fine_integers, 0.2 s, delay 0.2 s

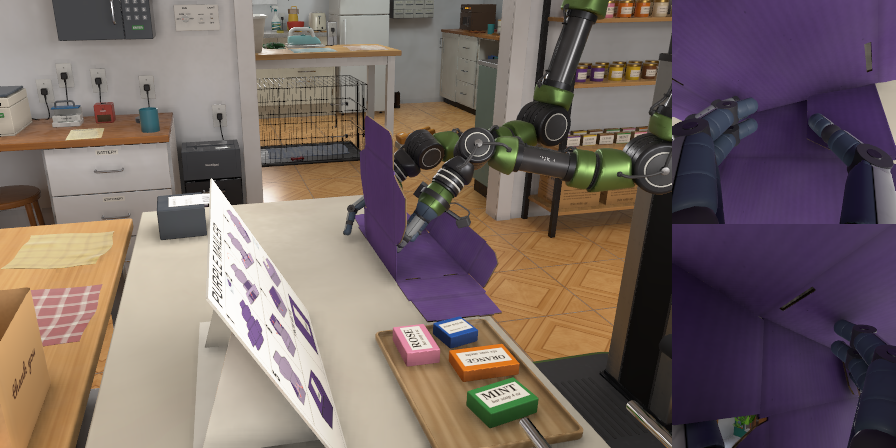R 659 -87 26, 41 47 -78, -76 65 -1, 98, tips 0 -58 145, 12 57 146, -12 56 147. L 621 38 57, 39 -38 -84, 61 79 -8, 52, tips 0 34 145, 12 -34 146, -12 -35 147. Base. Camera 1018 1158 545, -20 -91 -36, -98 22 -1
65924,-8711,2557,-10494,22790,3573,9780,0,-5817,14502,1152,5717,14639,-1152,5628,14662,62124,3776,5702,8127,24750,-3429,5152,0,3422,14546,1151,-3416,14649,-1152,-3463,14655,0,0,0

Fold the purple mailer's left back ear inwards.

65697,-8783,957,-10420,22772,3070,9485,0,-5797,14559,1151,5217,14939,-1151,5597,14655,62397,3859,5444,8144,24749,-3435,5406,0,3707,14531,1151,-3405,14685,-1151,-3511,14717,5,-7,-1
